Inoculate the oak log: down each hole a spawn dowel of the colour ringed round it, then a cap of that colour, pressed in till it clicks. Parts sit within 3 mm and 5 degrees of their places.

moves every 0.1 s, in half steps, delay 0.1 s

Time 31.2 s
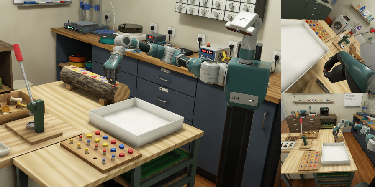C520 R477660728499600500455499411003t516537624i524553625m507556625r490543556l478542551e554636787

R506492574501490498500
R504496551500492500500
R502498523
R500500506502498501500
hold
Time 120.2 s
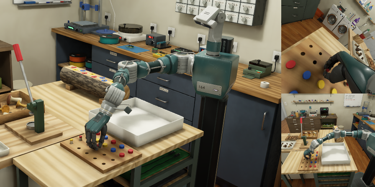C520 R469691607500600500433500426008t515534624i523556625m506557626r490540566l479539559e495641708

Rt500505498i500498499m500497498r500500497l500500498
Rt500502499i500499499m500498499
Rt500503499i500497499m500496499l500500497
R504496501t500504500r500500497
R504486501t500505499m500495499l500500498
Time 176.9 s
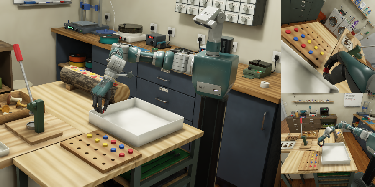C520 R469672664500600500441500420014t515531624i524560625m506561625r490542558l478541552e482631767

R515470613501494498500
R515472615
R515474615502496501500
R513476614502494501500
R515478615501494498500e557544591
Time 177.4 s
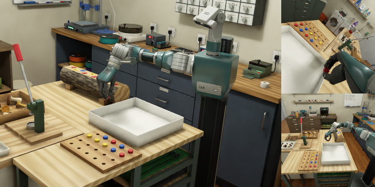C520 R472665693499600500444500417014t515531624i524560625m506561625r490542557l478541552e491638793

R514480617501494498500e562550587
R514482617501494498500e566554580
R512486618e571552572
R512488616502496499500e571548562
R512492610502494499500e573544557
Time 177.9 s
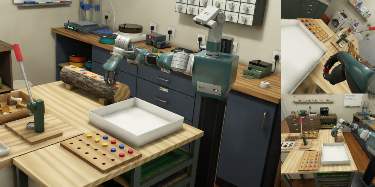C520 R476661723500600500448500415014t515531624i524560625m506561625r490542557l478541552e507650814

R513498599500494500500e570540545
R510508574500494500500e557534533
R507514548e540524520
R502510521502496499500
hold
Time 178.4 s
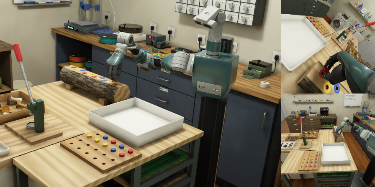C520 R478661745499600500451500413014t515531624i524560625m506561625r490542557l478541552e522659824

hold
hold
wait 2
R501500498
R501502496
hold
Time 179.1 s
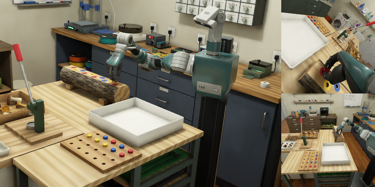C520 R478662746500600501452501412014t515531624i524560625m506561625r490542557l478541552e523659825

hold
hold
R502504499
R503510497
R503516497
R502516499t500505499i500499500m500496499
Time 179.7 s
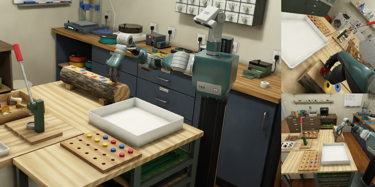C520 R478663745500600501452501412014t515531624i524560625m506561625r490542557l478541552e523659825

R502516501t500502500m500499500
R502514499t500499500i500501500m500501500
R502510499t500499500
Rt500498500i500502500m500502500
Rt500497500i500503500m500502500
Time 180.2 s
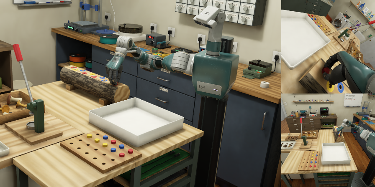C520 R478667745500600501452501412017t515530624i524560625m506563626r490542557l478541552e525660826

R501496498t500494500i500507500m500507500r500500501l500499501
R501486498t500494500i500509500m500508500r500498503l501498503
R504474501m500506500r500499506l500499503
R510474515l501498503e502506501
R517484528t500499500r500500504l500499504e519516507
